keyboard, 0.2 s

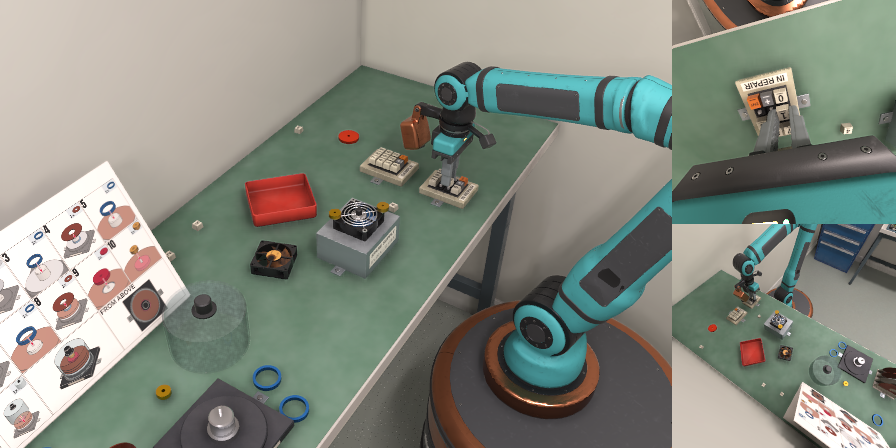R 244 961 1287, -2 100 -3, -54 -3 -84, 16. Base. Camera 1817, 0 65 76, 100 1 0

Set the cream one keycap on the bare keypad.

> d1 f6 x5
